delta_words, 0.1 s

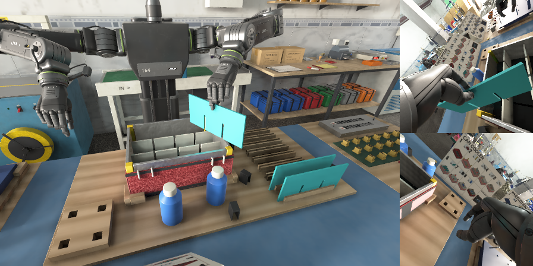R -355 276 461, 0 100 0, 27 1 -96, 14, tips 13 21 105, 13 57 105, 5 36 62, -8 34 56, -18 33 50. L 45 224 509, -3 100 -9, 52 9 85, 0, tips 14 -31 104, 16 -44 106, 6 -37 53, -8 -36 47, -18 -35 43. Base. Camera 482, 1 52 85, 100 -1 0

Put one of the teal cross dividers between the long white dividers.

R right 0 open 1t500500500i500500500m500500500l500500500 L left 63 down 1 away 4 tipnear 1 cw 12t503489496i500512495m500500500r500500500l500500500 B500500500
